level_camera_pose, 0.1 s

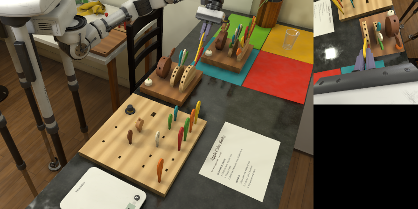R 207 639 1100, -28 81 -51, -88 0 48, 5. Base. Camera 844, 1 68 73, 100 -2 0
R552660525472581449412500548005 B500500500

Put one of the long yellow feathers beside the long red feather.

R551663527472581449412500548000
